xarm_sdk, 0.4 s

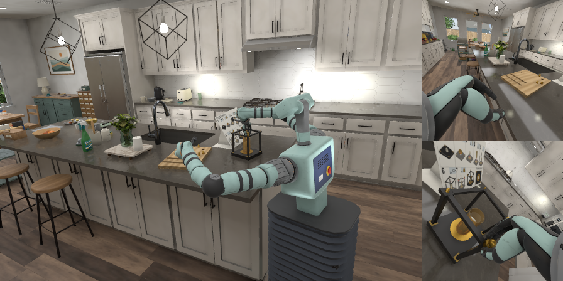R 597 -338 202, 1 0 -100, 10 -99 0, 20, tips 14 24 104, 20 56 105, 6 57 105. L 562 301 250, 18 -75 -64, -97 -23 0, 13, tips 13 -21 104, 13 -58 106, 6 -37 62. Base. Camera -470 1226 786, 64 -70 -31, -75 -66 -6
right.set_servo_cartesian([596.9, -337.6, 202.4, -179.8, -0.4, 5.8])
right.set_gripper_position(209)
right.move_thumb(14.2, 24.1, 103.8)
right.move_index(19.9, 55.6, 104.8)
right.move_middle(5.9, 57.4, 104.9)
left.set_servo_cartesian([562.0, 301.5, 249.6, -179.8, -50.0, -77.0])
left.set_gripper_position(141)
left.move_thumb(12.7, -21.4, 104.4)
left.move_index(13.2, -57.9, 105.9)
left.move_middle(5.6, -36.9, 62.3)
base.move(0.0, 0.0, 0.0)

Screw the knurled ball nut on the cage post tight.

right.set_servo_cartesian([596.4, -339.1, 203.1, -179.9, -0.3, 31.5])
right.set_gripper_position(262)
right.move_thumb(12.9, 20.4, 104.1)
right.move_index(19.9, 57.5, 105.0)
right.move_middle(4.9, 58.3, 105.0)
left.set_servo_cartesian([561.0, 300.8, 250.3, -179.7, -50.0, -77.1])
left.set_gripper_position(138)
left.move_thumb(13.1, -20.7, 104.4)
left.move_index(13.5, -57.0, 105.9)
left.move_middle(5.6, -37.0, 62.3)
